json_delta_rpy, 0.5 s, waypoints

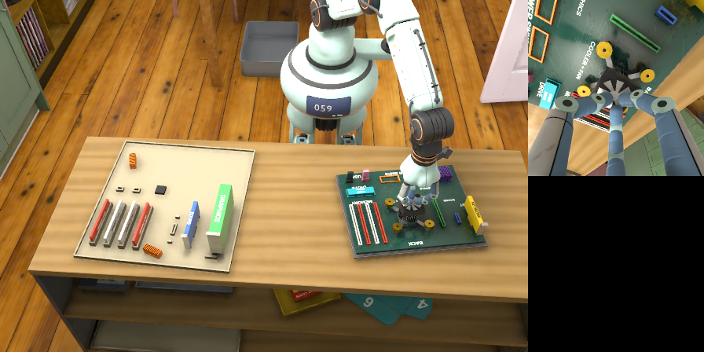R 566 213 108, 1 0 -100, 99 17 1, 9, tips 0 -13 144, 10 6 143, -10 6 143. Base. Camera 1472 -49 1176, -67 -9 -74, -9 100 -4

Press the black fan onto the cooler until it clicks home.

{"arm": {"position": {"x": 0.6, "y": 0.3, "z": -4.7}, "rotation": {"roll": 0.0, "pitch": 0.0, "yaw": -0.5}, "grip": 0.15, "thumb": {"thumb_x": 0.0, "thumb_y": -6.4, "thumb_z": 3.3}, "index": {"index_x": 6.4, "index_y": 3.0, "index_z": 3.4}, "middle": {"middle_x": -6.5, "middle_y": 3.5, "middle_z": 3.4}}}
